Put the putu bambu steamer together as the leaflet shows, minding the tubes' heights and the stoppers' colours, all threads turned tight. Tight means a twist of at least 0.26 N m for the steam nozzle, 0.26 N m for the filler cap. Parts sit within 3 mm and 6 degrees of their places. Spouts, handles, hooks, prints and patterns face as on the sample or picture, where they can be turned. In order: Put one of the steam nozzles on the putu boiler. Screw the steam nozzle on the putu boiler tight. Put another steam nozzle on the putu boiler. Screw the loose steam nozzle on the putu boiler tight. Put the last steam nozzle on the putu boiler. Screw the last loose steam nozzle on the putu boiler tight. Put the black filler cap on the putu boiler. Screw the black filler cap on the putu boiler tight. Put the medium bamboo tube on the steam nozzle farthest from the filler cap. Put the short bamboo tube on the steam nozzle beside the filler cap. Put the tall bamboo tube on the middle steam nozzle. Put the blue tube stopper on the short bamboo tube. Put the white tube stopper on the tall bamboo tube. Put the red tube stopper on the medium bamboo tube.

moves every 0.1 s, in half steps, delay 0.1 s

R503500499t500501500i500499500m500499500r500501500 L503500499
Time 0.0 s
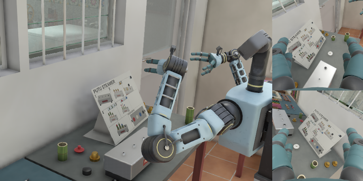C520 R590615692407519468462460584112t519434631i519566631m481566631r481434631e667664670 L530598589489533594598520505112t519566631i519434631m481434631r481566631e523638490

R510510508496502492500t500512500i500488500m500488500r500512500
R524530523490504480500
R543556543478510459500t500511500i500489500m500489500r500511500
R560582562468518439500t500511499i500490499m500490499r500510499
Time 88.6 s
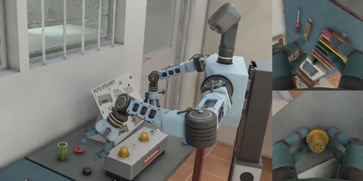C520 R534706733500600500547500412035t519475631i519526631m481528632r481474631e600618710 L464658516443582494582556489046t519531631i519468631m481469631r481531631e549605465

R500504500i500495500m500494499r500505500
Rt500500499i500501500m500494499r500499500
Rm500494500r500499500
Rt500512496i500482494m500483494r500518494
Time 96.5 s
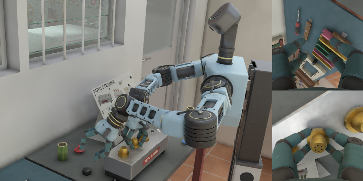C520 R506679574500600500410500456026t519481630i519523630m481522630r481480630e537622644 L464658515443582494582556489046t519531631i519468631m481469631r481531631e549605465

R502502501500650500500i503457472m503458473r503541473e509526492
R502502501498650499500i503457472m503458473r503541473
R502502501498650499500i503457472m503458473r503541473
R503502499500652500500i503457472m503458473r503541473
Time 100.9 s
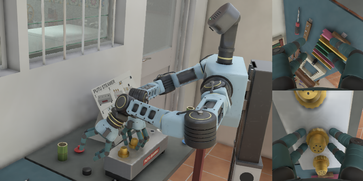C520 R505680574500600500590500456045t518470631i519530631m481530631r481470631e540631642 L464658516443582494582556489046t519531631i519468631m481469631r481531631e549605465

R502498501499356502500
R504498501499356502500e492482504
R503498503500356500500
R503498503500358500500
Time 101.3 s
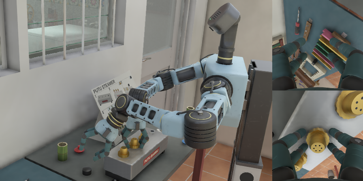C520 R505680574499600500594501533044t518470631i519530631m481530631r481470631e539627643 L464658515443582494582556489046t519531631i519468631m481469631r481531631e549605465

R501498503500358500500
R502498501500358500500
R502498501500356500500
R504500501500356500500
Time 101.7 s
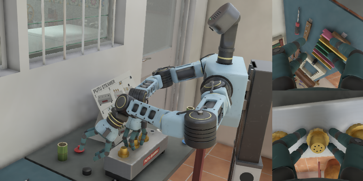C520 R505680574500600500542500591044t518470631i519530631m481530631r481470631e538623643 L464658515443582494582556489046t519531631i519468631m481469631r481531631e549605465

R504498501498356499500
R503498503498358499500
R501498503498358499500
R501500503499358502500
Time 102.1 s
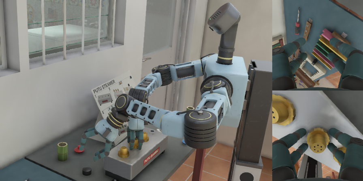C520 R505680574500600500465500594044t518470631i519530631m481530631r481470631e537620644 L464658515443582494582556489046t519531631i519468631m481469631r481531631e549605465

R502500501499356502500e499492497
R502498501499356502500
R502498501500356500500
R503498503500356500500
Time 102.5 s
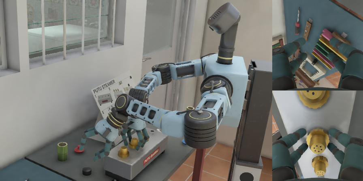C520 R505680574500600500413500549044t518470631i519530631m481530631r481470631e536619644 L464658515443582494582556489046t519531631i519468631m481469631r481531631e549605465

R503500503500358500500
R504498501500358500500
R502500501500358500500
R502498501500356500500
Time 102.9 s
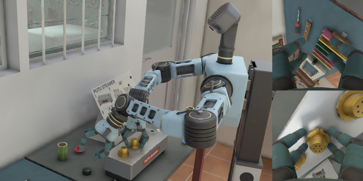C520 R505680574500600500407500462044t518470631i519530631m481530631r481470631e536616644 L464658515443582494582556489046t519531631i519468631m481469631r481531631e549605465

R501498503500380500500
R503498503500422500500
hold
hold
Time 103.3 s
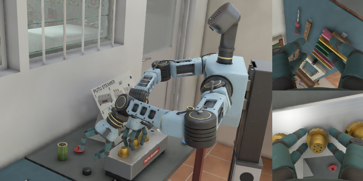C520 R505680574500600500439500421044t518470631i519530631m481530631r481470631e535615644 L464658515443582494582556489046t519531631i519468631m481469631r481531631e549605465

R502500501
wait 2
Rt500505500i500495500m500495500r500505500
R502498501500502500500
R502498501500504500500t500505500i500495500m500495500r500505500
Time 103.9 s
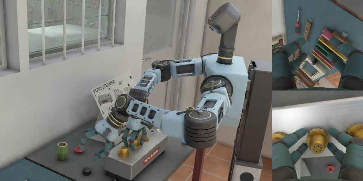C520 R505680574500600500440500420042t518471631i519529631m481529631r481471631e535615643 L464658515443582494582556489046t519531631i519468631m481469631r481531631e549605465

Rt500505500i500495500m500494500r500505500
R504498501500504500500t500505500i500495500m500494500r500505500
R504498501500510500500t500500499i500495500m500499500r500501500
R504498501500542500500t500506498i500491498m500490497r500509498
